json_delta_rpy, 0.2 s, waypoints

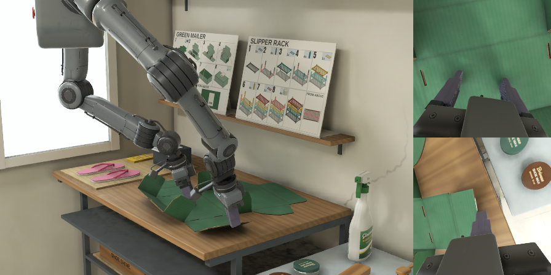R 434 -223 51, 27 21 -94, 19 -97 -17, 0. L 369 96 19, 34 -6 -94, -19 -98 0, 74. Base. Camera -10 -1869 695, 21 95 -23, 98 -22 0

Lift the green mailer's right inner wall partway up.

{"right": {"position": {"x": -1.7, "y": 10.6, "z": 12.0}, "rotation": {"roll": 5.5, "pitch": 1.1, "yaw": -0.3}}, "left": {"position": {"x": -1.5, "y": 2.4, "z": 0.0}, "rotation": {"roll": 0.0, "pitch": 0.2, "yaw": -0.5}}, "base": {"forward": -0.5, "left": 0.2, "turn_left": 0.0}}
